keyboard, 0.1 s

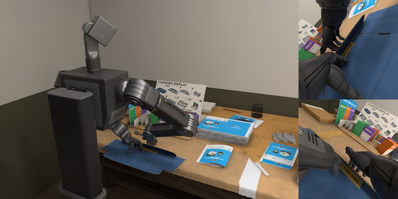R -45 835 1513, -25 97 8, 29 0 96, 0, tips 54 80 67, 19 67 88, 4 71 93, -11 66 89, -27 58 76. L -112 856 1498, -2 100 -1, -83 -2 -56, 81, tips 13 11 103, 18 -89 104, 4 -91 105, -11 -91 102, -24 -88 86. Base. Camera 1672, -1 33 95, 100 3 0

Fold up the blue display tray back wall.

R> d3 r12 s6 i1 e1 l1
